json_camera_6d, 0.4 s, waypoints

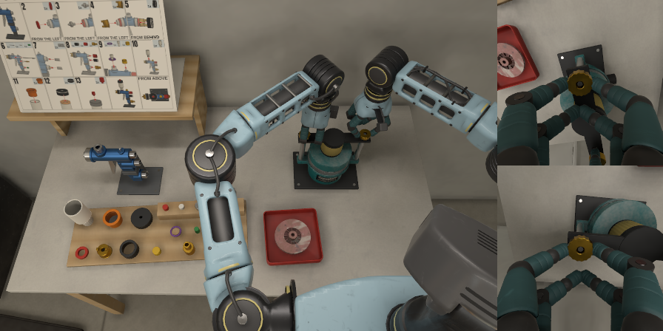R 301 -100 996, 4 49 87, -100 8 0, 22, tips 18 -18 130, 19 19 131, -19 6 127, -19 -3 126. L 165 -80 991, 4 49 87, 23 -85 47, 22, tips 19 19 130, 19 -19 130, -19 -5 126, -19 5 126. Base. Camera 1032, -4 -49 -87
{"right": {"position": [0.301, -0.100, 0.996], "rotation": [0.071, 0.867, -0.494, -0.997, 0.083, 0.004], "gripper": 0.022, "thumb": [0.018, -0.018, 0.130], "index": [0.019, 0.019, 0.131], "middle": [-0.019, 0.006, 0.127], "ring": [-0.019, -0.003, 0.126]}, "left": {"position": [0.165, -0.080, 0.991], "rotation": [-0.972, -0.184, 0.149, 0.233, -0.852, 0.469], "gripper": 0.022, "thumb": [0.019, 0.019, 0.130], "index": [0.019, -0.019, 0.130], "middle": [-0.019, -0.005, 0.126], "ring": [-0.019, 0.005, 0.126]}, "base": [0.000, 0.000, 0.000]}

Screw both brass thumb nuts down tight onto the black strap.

{"right": {"position": [0.318, -0.094, 0.990], "rotation": [-0.838, 0.494, -0.233, -0.544, -0.717, 0.436], "gripper": 0.007, "thumb": [0.019, 0.008, 0.116], "index": [0.019, -0.021, 0.105], "middle": [-0.019, -0.022, 0.107], "ring": [-0.019, 0.023, 0.106]}, "left": {"position": [0.151, -0.068, 0.983], "rotation": [-0.201, -0.849, 0.489, 0.979, -0.194, 0.066], "gripper": 0.007, "thumb": [0.019, -0.008, 0.117], "index": [0.019, 0.021, 0.105], "middle": [-0.019, 0.018, 0.109], "ring": [-0.019, -0.019, 0.109]}, "base": [0.000, 0.000, 0.000]}
